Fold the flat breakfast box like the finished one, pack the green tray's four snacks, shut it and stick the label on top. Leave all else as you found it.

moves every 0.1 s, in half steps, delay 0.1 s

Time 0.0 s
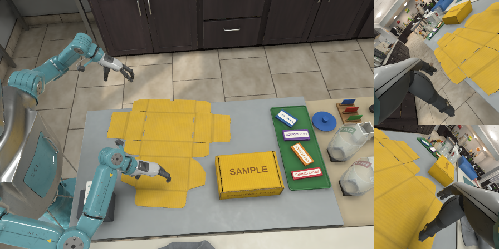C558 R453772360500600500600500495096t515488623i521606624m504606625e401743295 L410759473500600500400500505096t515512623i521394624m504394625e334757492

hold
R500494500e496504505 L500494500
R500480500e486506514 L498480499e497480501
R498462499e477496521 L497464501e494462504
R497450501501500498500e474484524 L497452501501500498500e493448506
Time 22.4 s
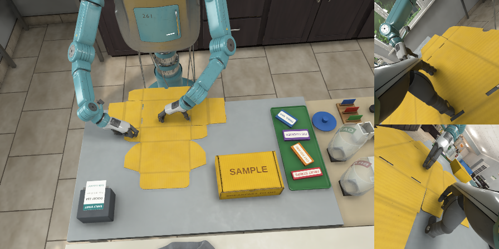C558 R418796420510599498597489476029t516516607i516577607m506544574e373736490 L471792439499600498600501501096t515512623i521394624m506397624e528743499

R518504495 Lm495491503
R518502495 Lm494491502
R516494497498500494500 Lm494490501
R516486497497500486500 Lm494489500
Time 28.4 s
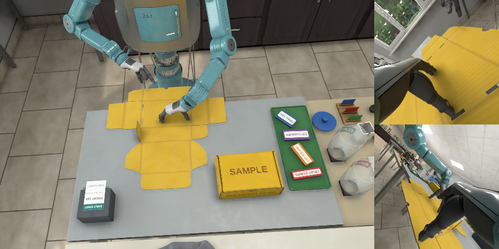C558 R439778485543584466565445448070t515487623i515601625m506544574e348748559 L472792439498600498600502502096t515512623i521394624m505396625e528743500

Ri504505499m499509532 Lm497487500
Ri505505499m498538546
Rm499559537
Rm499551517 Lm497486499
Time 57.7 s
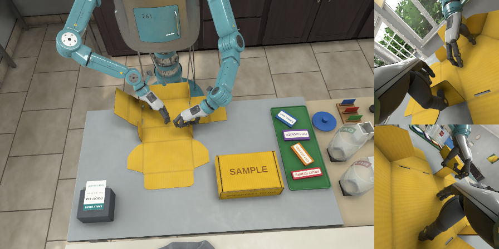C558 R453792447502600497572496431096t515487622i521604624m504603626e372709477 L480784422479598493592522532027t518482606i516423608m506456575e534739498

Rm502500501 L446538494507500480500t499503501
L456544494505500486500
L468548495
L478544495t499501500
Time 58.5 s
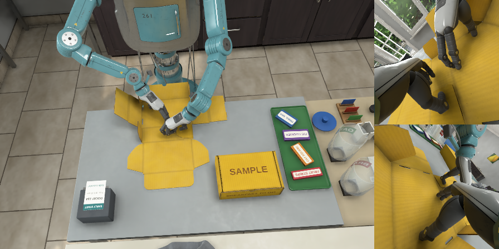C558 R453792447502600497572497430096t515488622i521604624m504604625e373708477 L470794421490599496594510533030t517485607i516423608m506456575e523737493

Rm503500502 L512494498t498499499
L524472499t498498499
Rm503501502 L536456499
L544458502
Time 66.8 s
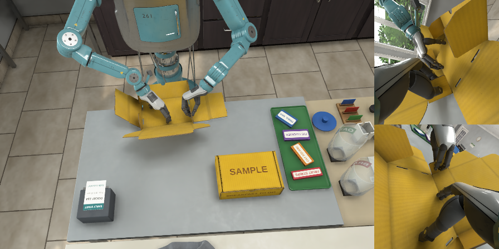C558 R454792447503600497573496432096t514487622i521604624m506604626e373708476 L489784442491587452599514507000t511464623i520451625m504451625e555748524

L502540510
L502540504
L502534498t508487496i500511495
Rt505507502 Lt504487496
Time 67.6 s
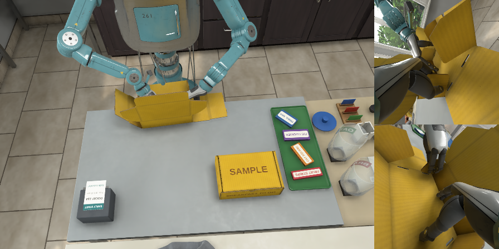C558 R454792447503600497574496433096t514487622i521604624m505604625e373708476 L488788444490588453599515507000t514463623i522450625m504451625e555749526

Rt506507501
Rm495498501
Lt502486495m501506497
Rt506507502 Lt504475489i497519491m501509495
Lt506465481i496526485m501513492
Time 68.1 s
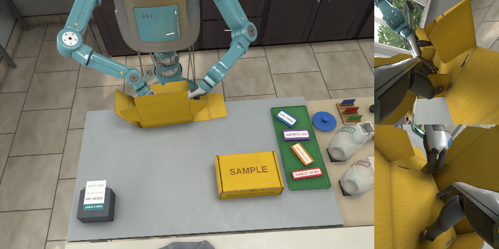C558 R454792448502600498574497433096t514488622i521604624m503605625e373708476 L488788444490588453599515507000t514463623i522450625m504451625e555749526

L502522494i496527484
Rt506507502 L502526494
Rm497498502 L502528494i497527485
L502532494
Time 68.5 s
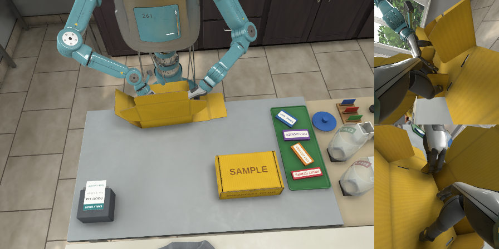C558 R454792447502600497574496433096t514488622i521604624m503605625e373708476 L488788444490587452599515507000t515461623i521450625m506451625e554749526

Rm498497501
Rt507506501
L504530492
hold
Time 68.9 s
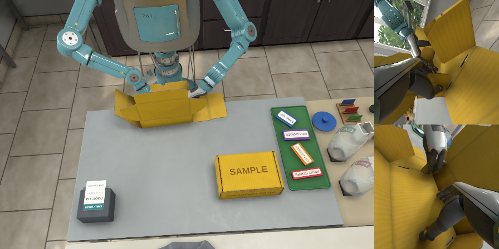C558 R454792448502600497574497433096t515488622i521604624m504605625e373708476 L488788444490587452599515507000t514461622i521450625m506451624e554749526

hold
Rt506506501m498496501
hold
Rm498495501
hold
R492528498 Lt505467483i497526486m499513493
R492504500504502502500t505506501 Lt505469484i497525486m499512493
R494474504502496502500e490468496 Lt505470485i497524487m499512494
R496434512498486504500t501502501m499494501e488434492
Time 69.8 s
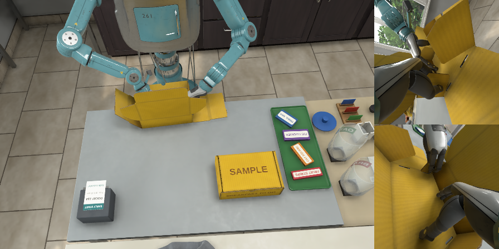C558 R453792448501600498574498433096t519493623i521604624m502604626e372705476 L489789444491587452599514507000t514461622i521450625m506451625e554749526

R499404522496476506500t497498501m502501500e486408493 Lt505471486i497523488m499512494
R501402532496468506500t496497501m502503499e492400498
R502420544494464506500
R503452568492460506500t499498500
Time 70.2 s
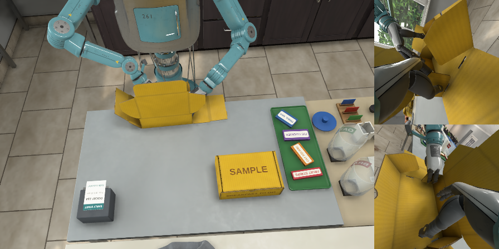C558 R452775452498600495584498445096t517491624i521604624m503602626e370691475 L489789444490587452599515507000t514461622i521450626m503451625e554749526

R506482588490456506500
R510500598488456504500t500499500
R512504601488456504500e504508498
R512504603488456504500e516506495 Lt505472487
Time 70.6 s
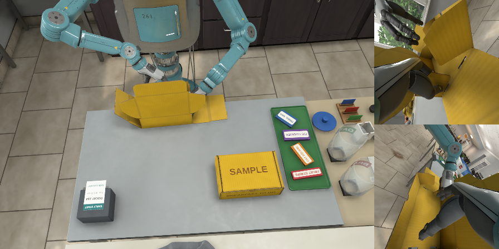C558 R454769472498599484597498477096t515489624i521604624m504604625e368686476 L489789444490587452599515507000t514461622i521450626m503451625e554749526

R514510597490458504500t500503501i500493501m500496500
R517530583492466502500t500508501i500487501m500490500
R516550561494476502500t500513500i500486500m500488500
R515566529498486502500t499511500i500489500m500488500
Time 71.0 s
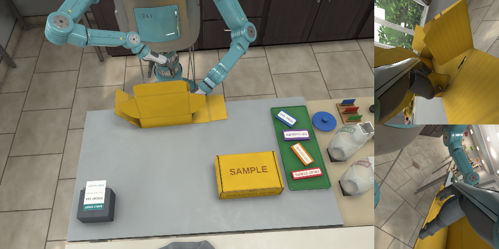C558 R457773490502597476600499504085t516495625i521594626m504597625e374693474 L488789444490587452599515507000t513462623i521450625m503451625e554749526

R512564496t499510500i500488500m500488500
R509540466t500511500i500487500m500488500
R508512448t500511500i500489500m500488500
R506492440t500510500i500495500m500495500e508462494
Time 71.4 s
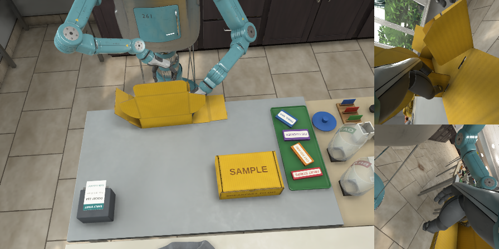C558 R459783490502597476600500508060t515507625i521580625m504583625e376699474 L488789444490587452599515507000t513462623i521450625m503451625e554749526

R506486440t500508500i500498500m500495500e510458494
R506488442t500503500i500499500e512462494
R506494452t500499500m500499500e512472496 L502522500500500496500
R503498472t500506499i500494499m500497499e506486498 L502522506486498489500t504472487m502513493
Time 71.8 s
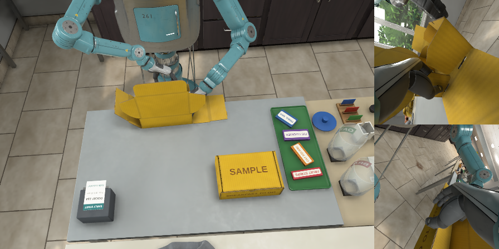C558 R460780479502597476600500508043t515518625i521575625m504576625e378691473 L488789444490587452599515507000t513462623i521450625m503451625e554749526

Rt501515497i500490498m500495499e502496500 L502522512475496483500
Rt500501500i500502500m500500501 L499522516469494481500
Rt500496501i500505501m500500501 L499522518469494479500m500511493
L499522520467494479500
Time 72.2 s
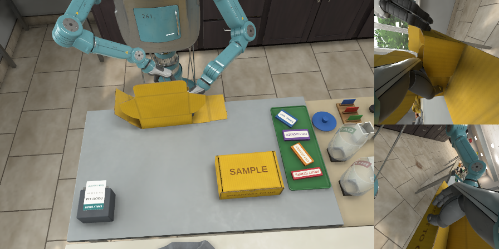C558 R461780475502597476600500508033t515524624i521571625m504574625e379689473 L489790444501576435600505508000t513463623i521451625m506451626e553753534

R492502504500502498500 L499520518471494481500t506470486i498521489m501512493
R469504513500504496500m499502500 L499516514t506469485i498520489m503513492
R443506518502508492500 L502516508496498494500
R418510509505514484500
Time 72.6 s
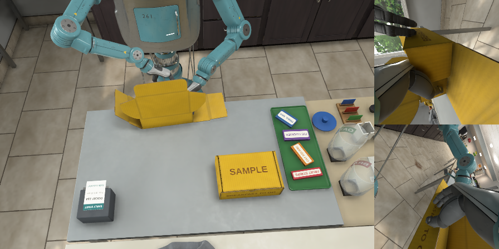C558 R458780476503597476600499507040t515520625i521574625m504574626e375691474 L489790446510564424599498511000t513464623i520452625m503452625e550756541

R402514498505522476500m500499500 Lt505469485i498519490m500510494
R394518492505526470500
R392516490505524470500 L502516504498500498500m499508495
R390514490501520472500 L502514502494500498500m497506496
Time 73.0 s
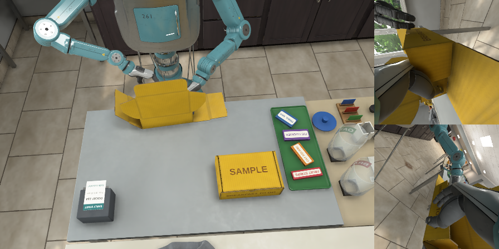C558 R437783477517596478598480491040t515519625i521574625m504574625e341704495 L489790446511564424599497512000t513464624i521452625m508452625e550756541

R392506494495514474500 L502512500492500498500
R396496502485506475500 L502510500490500496500t505468484m498508495
R402488504479498479500 L502510498488500496500m500510494
R410488498475496481500
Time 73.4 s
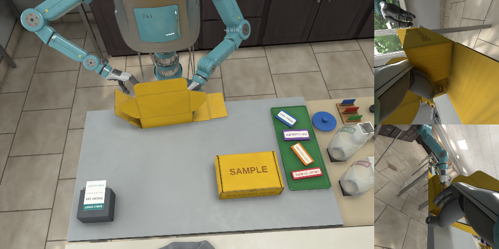C558 R418783476532591473592463484040t515519625i521574625m504574625e327708517 L489789446511561422599497512000t513464623i521452625m505452625e550756542

R424488489475500479500 Lt505469485m502511493
R431494475477508475500
R436500451475520465500 L504512496
R439506432474528459500
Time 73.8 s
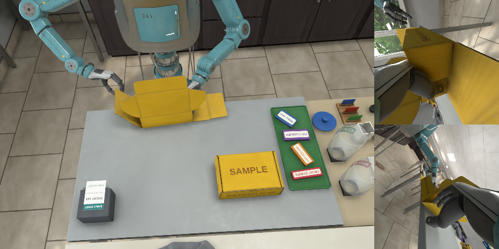C558 R400780472546577456583445492040t515519625i521574625m504574625e323709532 L489789446511560420599497512000t514464624i521452625m504452624e550756543

R439508424472532457500
R451506436475528463500e523556485
R475504467e514532489
R496502488
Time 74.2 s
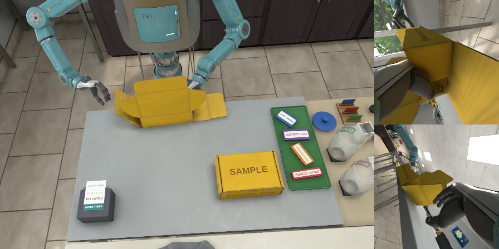C558 R388780458553553434562423489040t515519625i521574625m504574625e327719530 L489789446511560420599497512000t514464624i521452625m504452624e550757543

R502502498500500500500
R502502500 Lt504468484m501510494
hold
Lt503470486i498517491m500508495
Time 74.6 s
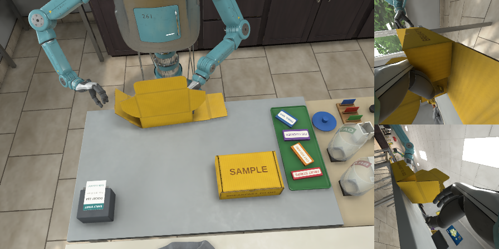C558 R388780457554552433562422489040t515519625i521574625m504574625e327720530 L489789446511560420599497512000t514464624i521452625m505452625e550757543

L502512496498500498500t502475489i498514493m499505497
L502512496500500498500t502478491i499512495
L504510494502500500500t502481493i499510496m502507496
L504510496502500500500t501482493m500505497
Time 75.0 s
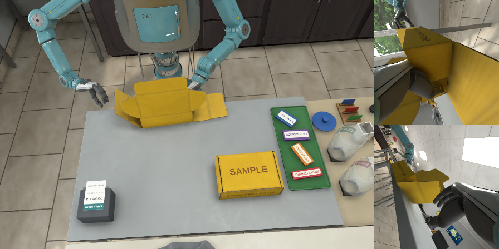C558 R388780457554552434562422489040t515519625i521574625m504574625e327720530 L489789446511561421599497512000t514464624i522451625m504452625e550757542

Lt499483494m500504498
Lt500484494i499508497
Lt501485495i500506498
Lm500504498
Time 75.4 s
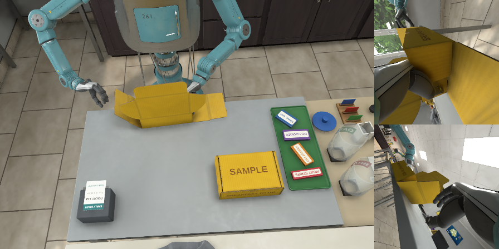C558 R388780457554552434562422489040t515519625i521574625m504574625e327720530 L489789446511562422599497512000t513464624i520451625m505451625e550756541

Lt501486495
R509504482498504504500 Lt503476490i499512494m500507496
R528514447494512512500 L502508498500500498500t505465482i499521489m501511493
R545518426491514516500 L502508498502500498500t506461478i499523487m501513492
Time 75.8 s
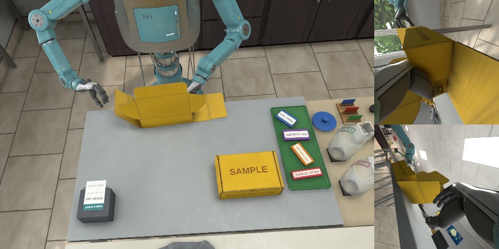C558 R390781455551552432563423489040t515519625i521574625m504574625e328722529 L489789446511562422599497512000t513464624i518451625m504451625e550756541

R557516432494512512500 Li500523488m502514492
R562510452496504506500 Lt506461478
R567502473498496498500 L502506498500500500500i498524486
R565486485502486492500 Li497525486
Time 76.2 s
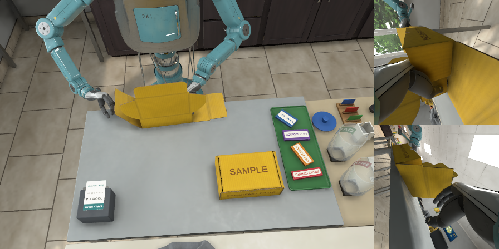C558 R401784442544552427568427488040t515519625i521574625m504574625e335730523 L489789446511563423599497512000t513463623i521451625m504452625e550756541

R553470488506470490500
R545460488508462492500
R550462490510462494500
R560470494510468496500
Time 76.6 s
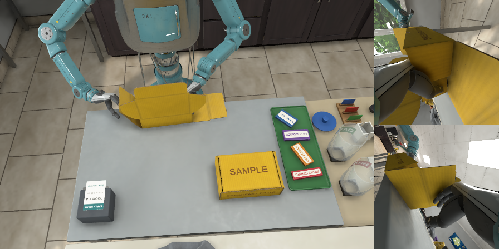C558 R412778440558552437565424497040t515519625i521574625m504574625e337729516 L489789446511563423599497512000t513463623i521452625m504452625e550756541

R566478495508472494500
R564486497508478494500
R560498498506484498500i500501500e532502461
R552508502502490508500
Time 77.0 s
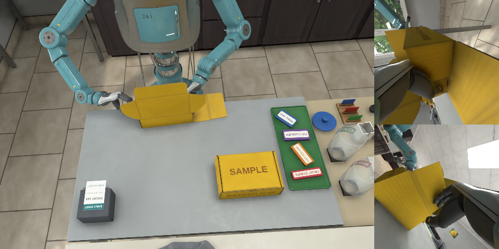C558 R425774440571553454562421505039t515519625i521573625m504574625e343727506 L489789446511563423599497512000t513463623i521452625m504452625e550756541

R544516502497496524500i500504501
R538520504492500542500i501505501 L498510502
R532518503490504558500i501505501 L498512504
R524518503485506567500 L498516506
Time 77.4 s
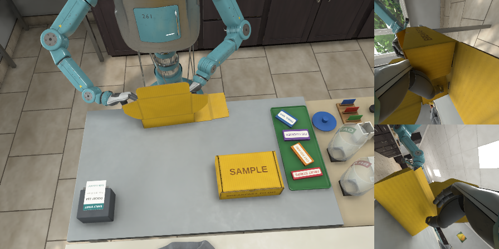C558 R435776440561566455576436510041t515519625i521575626m504574625e344722500 L489789445511562423599497512000t514463623i521451625m504453625e550756541

R518520501483506569500 L496516506504502498500
R512524500483504565500 L496518508
R508530498482504557500i501499500 Lt504461478m501511493
R502536498482504545500i501498500
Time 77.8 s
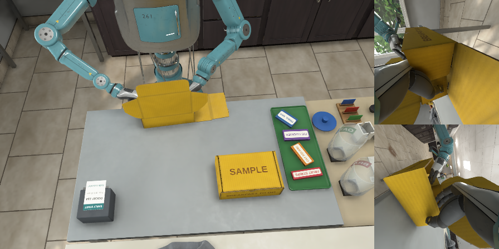C558 R438780441529579446596474512041t515519625i521577626m504574625e347711492 L489790446511563423599497512000t514463623i521451625m504453625e550756541

R496536498487502531500
R494530496491500518500t500506500i500499500m500495500
R492518496494500508500
R492508498t500505500m500495500
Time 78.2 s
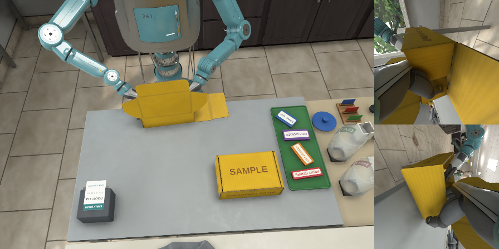C558 R437786440509577437599498512040t515520625i522577626m504573625e353707486 L489790446511563423599497512000t513463623i521451625m504453625e550756541

R490502498t500505500m500501500
R490500498t500505500
R490500498t500505500
R492498498t500505500
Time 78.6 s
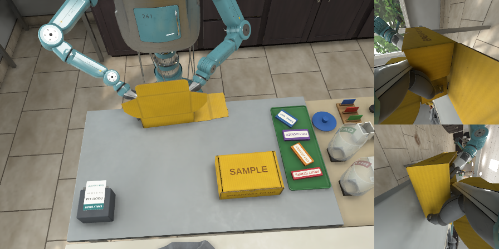C558 R435787440508577436599500512032t515528625i521578626m504573626e352708487 L489790446511563423599497512000t513463623i521451625m504453625e550756541

R492498496t500504500
R492498496t500504500
R492498496t500504500
R492498498t499504500
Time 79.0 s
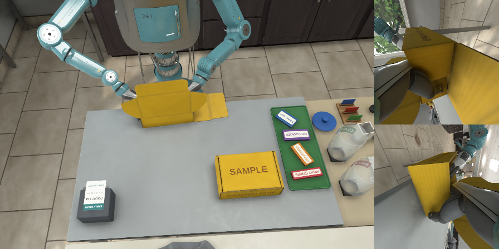C558 R434787440508577436599500512028t516533625i522578626m504574626e351707487 L489790446511563423599497512000t513463623i521451625m504453625e550756541

R492496496t499504499i500498499
R492496496t500504499i500498499m500498499
Rt500504500i499499500
R492498498t500502500i499500500
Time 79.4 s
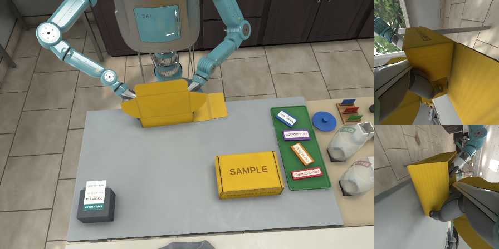C558 R433786440508577436599500512025t515538624i522579625m504575626e351707487 L489790446511563423599497511000t513463623i521451625m504452625e550756541

R492498498t500502500m500498499
R494498498t500503500i500499500m501498499
R496498496i500499500m501498499
Rt500503500i500499500m500498499
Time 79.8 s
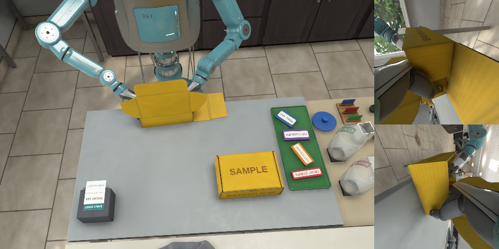C558 R432786440508577436599500512024t515541624i521581626m504577626e350706488 L489790446511563423599497511000t513463623i521451625m504452625e550756541

Rt501506498i500493500m500495499
Rt502518491i499484498m500490498
Rt504530483i499475495m500485496
Rt505533479i499473493m500484495
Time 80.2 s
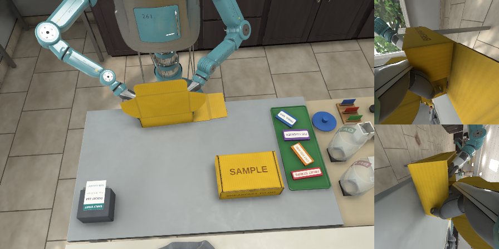C558 R432786439508577436599500512017t516545623i521579625m504576625e350706488 L488790446511563423599497511000t513463623i521451625m504452625e550756541

Ri499473493m500484495
Rt504532480
Ri500478494
Rt505529482i500484496
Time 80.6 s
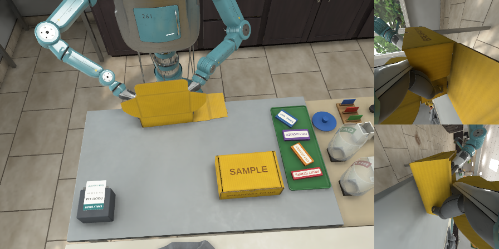C558 R431786439508576436599500512004t515550621i520569624m504569623e350706488 L488790446511563423599497511000t513463623i521451625m504452625e550756541

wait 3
R506498500
R506496502
R506496502500502500500
hold
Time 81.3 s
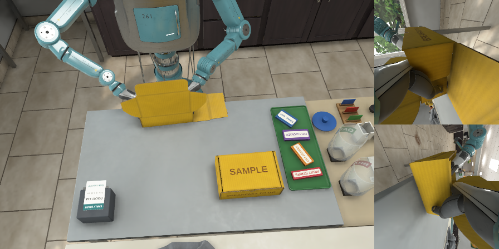C558 R431786439508576436599500512004t516551621i521569624m504569624e350706488 L489790446511563423599497512000t513463623i521451625m504452625e550756541

R506498500
hold
hold
R510508500t503525486i500486496m501491498
R514518503t502518491i500491498m501493499
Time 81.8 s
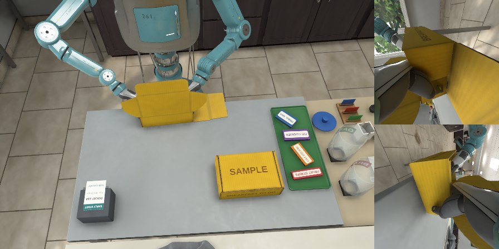C558 R431786439507576436599500511004t516550621i521568624m504569624e350706488 L489790446511563423599497512000t513463623i521451625m504452625e550756541

R514526503t501513494i500496499m500496499
R512532504t502511495i500499500m500498500
R510538502t503510496m500499500 Lt504461477i498524487m501512493
R508538502t505510496i499500500
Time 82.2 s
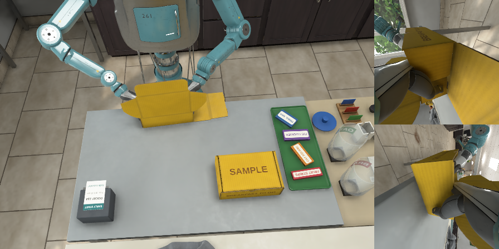C558 R432788439507576435599499510006t512547622i521568624m504568624e350709488 L489790446511563423599497512000t513463623i521451625m504452625e550756541

R506544502t505509496i500501500m500501500
R506544500t505510496i500502500
Rt505510496i500502500 Lm500511494
R502538500t506510496i500502500
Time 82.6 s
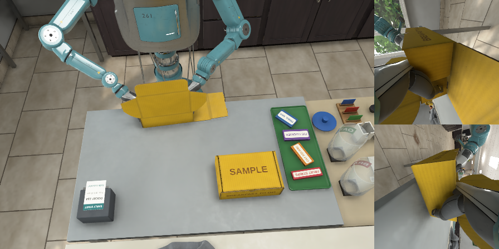C558 R433790440507578438600499510011t510543623i521569624m504568624e352709487 L489790447511563423599497512000t513463623i520451625m505452625e550756541

R502526500t505504499m500501501
R502512500t505490501i500501501m500502501 Lm499508496
R504500500t505481501i501501501m500503501
R502492498t503480501
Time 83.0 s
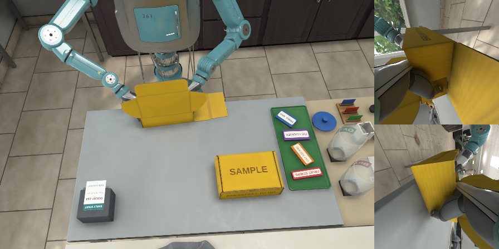C558 R433790440507579439599499510018t514538624i521571625m504570625e352709487 L489790446511563423599497512000t513462623i520451625m506452625e550756541

R504490498t500487500
R506490500t500495500 Lm499509495
R506492500
R504494498
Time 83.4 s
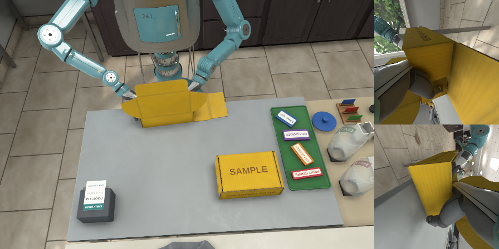C558 R434788440507577436599500511035t515522624i522571625m504572625e352708487 L489790446511563423599497512000t513462623i520450625m505452625e550756541

R502496498 Lm500511494
hold
Lm501512493
Lm502514491
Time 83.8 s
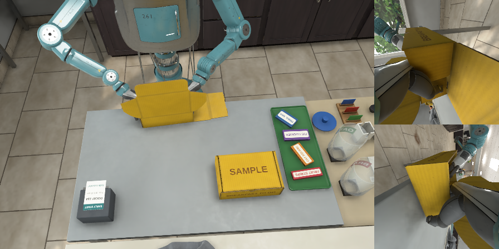C558 R434787440507576436599500511035t515522624i522571625m504572625e352708487 L489790446511563423599497512000t513462623i520451625m503452625e550756541

hold
L502516500m502515491
hold
R500502500 Lm501513492
Lm501512493
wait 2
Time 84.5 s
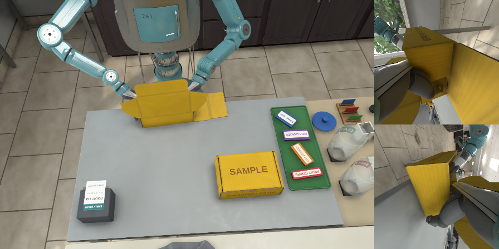C558 R434787440507576436599500511035t515522624i522571625m504572625e352708487 L489790446511563423599497512000t513462623i520450625m504452625e550756541

R498474510504500500500t500495500i500506500m500506500 Lt504461477m502514491
R495446520508500500500t500498500i500503500m500503500
R495424526512502500500t500493500i500507500m500507500
R501422528520508501500t500498500i500502500m500501500
